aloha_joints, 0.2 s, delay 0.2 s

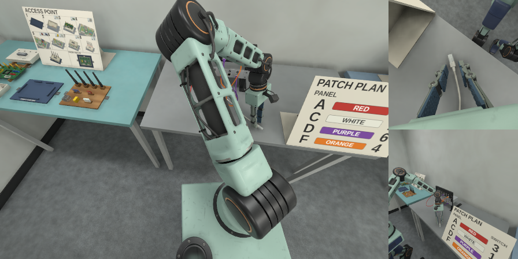R joints -31 57 -63 112 39 53 89, 395 -190 32, -26 -23 -94, -65 76 -1, 30. Torso joints 338. Base. Camera -11 131 640, 53 -3 -85, -6 -100 0
[-0.534, 0.993, -1.099, 1.947, 0.681, 0.929, 1.561, 0.22, 0.338, 0.000, 0.000, 0.000]

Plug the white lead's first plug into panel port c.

[-0.520, 1.000, -1.084, 1.954, 0.692, 0.907, 1.550, 0.22, 0.338, 0.000, 0.000, 0.000]
